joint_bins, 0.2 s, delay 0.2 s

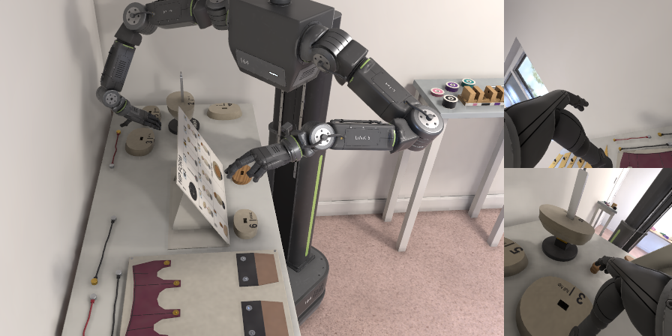R joints 65 67 -126 72 118 -68 -144, 239 -490 93, -15 -19 -97, -76 65 -1, 81, tips 12 -31 89, 18 110 90, 3 110 91, -10 111 88, -26 105 70. L joints -20 65 11 133 38 -27 41, 471 260 402, 50 -35 -79, -81 14 -57, 81, tips 13 10 103, 20 -89 104, 5 -89 105, -8 -33 56, -18 -33 50. Torso joints 863. Base. Camera 1152 876 1124, -60 -52 -60, -68 74 4

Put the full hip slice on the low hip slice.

121 123 131 119 131 128 124 255 128 128 128 128 128 128 128 128 128 128 128 128 128 128 128 128 128 128 128 128 128 128 255 128 128 128 128 128 128 128 128 128 128 128 128 128 128 128 128 128 128 128
